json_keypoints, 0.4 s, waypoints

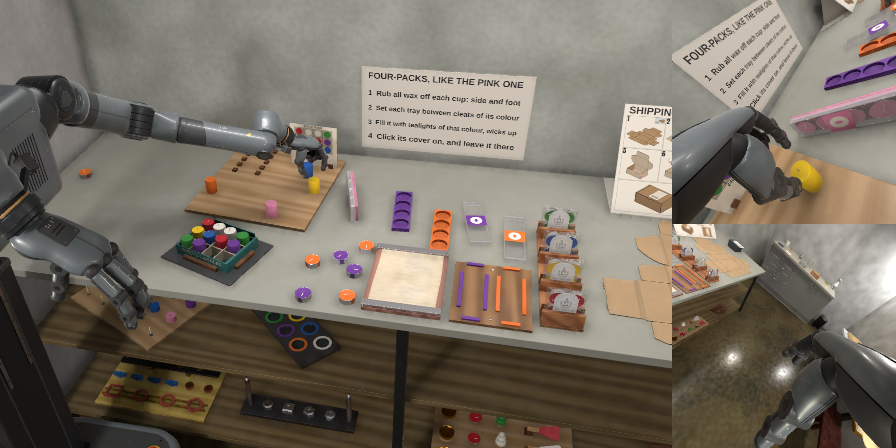R 494 -340 1317, 0 0 -100, 100 0 0, 96, tips 17 -13 122, 29 106 123, 6 107 125, -18 107 121. L 521 719 888, 11 9 -99, -71 -70 -14, 26, tips 17 -18 124, 26 -75 125, 6 -44 75, -13 -40 67. Base. Camera 935 -900 1883, -17 79 -58, 98 19 -3
{"right": {"points": [494.2, -340.4, 1437.3, 436.2, -340.4, 1317.3, 552.2, -340.5, 1317.3], "thumb": [16.8, -12.7, 121.9], "index": [29.1, 106.0, 123.5], "middle": [5.6, 107.0, 124.6], "ring": [-18.0, 106.8, 121.1]}, "left": {"points": [507.3, 708.2, 1007.2, 504.5, 702.9, 885.2, 536.6, 734.5, 891.6], "thumb": [16.9, -17.5, 123.6], "index": [26.1, -75.1, 125.1], "middle": [5.6, -43.9, 74.9], "ring": [-13.1, -40.3, 66.6]}, "base": [0.0, 0.0, 0.000]}

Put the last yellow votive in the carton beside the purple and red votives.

{"right": {"points": [494.5, -340.4, 1437.1, 436.5, -340.3, 1317.1, 552.5, -340.4, 1317.1]}, "left": {"points": [505.9, 707.8, 985.9, 503.0, 702.6, 863.9, 535.2, 734.3, 870.4], "thumb": [16.9, -19.0, 123.6], "index": [26.0, -73.7, 125.1], "middle": [5.6, -43.9, 75.0], "ring": [-13.2, -40.3, 66.7]}}
